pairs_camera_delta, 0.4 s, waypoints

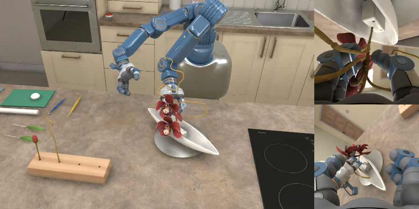R -120 -92 1315, 29 69 -67, -58 68 45, 70, tips 0 -47 116, 15 45 117, -15 45 117. L 74 26 1263, 12 93 -34, 97 -4 24, 15, tips 0 19 116, 15 -18 117, -15 -19 118. Camera 871, 1 -82 -57

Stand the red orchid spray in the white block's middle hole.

R: grip=+1 thumb thumb_x=+0 thumb_y=+0 thumb_z=+0 index index_x=+0 index_y=+0 index_z=+0 middle middle_x=+0 middle_y=+0 middle_z=+0 | L: position x=-18 y=-26 z=+6 rotation rx=-2.4 ry=+3.6 rz=+1.3 grip=-1 thumb thumb_x=+0 thumb_y=+0 thumb_z=+0 index index_x=+0 index_y=+0 index_z=+0 middle middle_x=+0 middle_y=+1 middle_z=+0
